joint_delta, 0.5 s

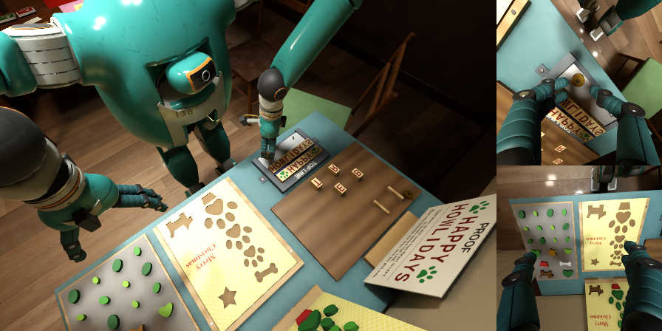R joints 114 90 -91 121 111 -86 -38, 371 -289 265, 0 0 -100, 0 100 0, 126, tips 0 -75 146, 12 74 147, -12 74 147. L joints 121 47 -126 132 -95 42 -123, 304 124 70, -1 -1 -100, -72 69 0, 32, tips 0 24 146, 12 -24 147, -12 -25 147. Torso joints 477. Base. Camera 617 -188 664, -43 32 -85, 63 78 -3

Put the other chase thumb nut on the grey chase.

R501493500497500499504500 L498505497498502498491499t500500500i500500500m500501500 B507513500
